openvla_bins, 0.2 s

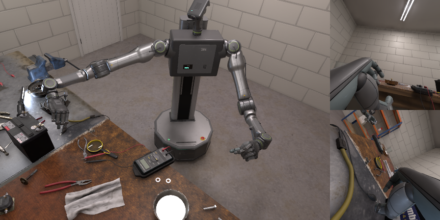R -578 98 1240, -11 98 14, 80 17 -58, 25, tips 23 23 149, 18 80 149, 7 52 88, -12 48 78, -25 47 71. L 359 222 1178, -95 32 -3, 0 10 100, 38, tips 18 -17 138, 17 -95 139, 8 -52 88, -12 -48 78, -26 -47 71. Camera 1843, 4 -75 -66

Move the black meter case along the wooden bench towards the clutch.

150 123 115 134 132 129 58 125 130 127 128 130 128 128 128 128 128 128 128 128 128 128 129 127 128 128 128 128 85 128 128 128 128 128 128 128 128 128 128 128 128 128 128 128
